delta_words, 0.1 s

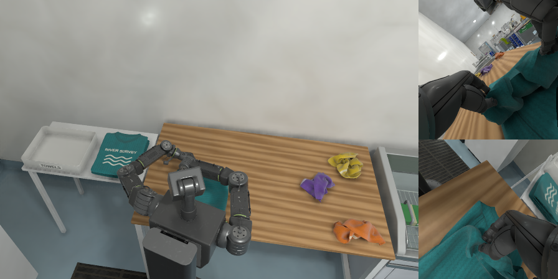R -77 1558 1118, 45 89 -3, -89 45 6, 2, tips 13 22 104, 17 37 103, 4 38 105, -11 39 103, -24 40 92. L -45 1559 1278, 45 89 -9, -87 46 19, 0, tips 16 -33 104, 17 -48 106, 2 -44 105, -10 -39 102, -23 -40 92. Base. Camera 1651, 2 72 69, 100 -3 0

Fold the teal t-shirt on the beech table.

R down 3 tipaway 0 close 2t503531487i498485491m500492495r500500500l500501500 L down 2 close 1t501470483i499519491m502509495r500503499l500500500 B500500500
